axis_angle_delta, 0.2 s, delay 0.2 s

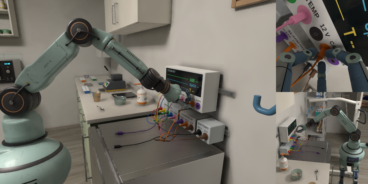R -158 -745 216, -1 -84 -54, -87 -26 43, 23, tips 0 -21 146, 14 8 145, -19 10 146. Base. Camera -850 -195 483, 90 -36 -24, -37 -93 0

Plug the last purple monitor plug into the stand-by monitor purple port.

position: 0.0 1.4 2.0; rotation: 0.83 0.50 0.25 0.9; gripper: 2.6; thumb: 0.0 -0.1 0.0; index: 0.3 0.2 0.1; middle: 0.1 0.0 0.0
base: 0.0 0.0 0.0
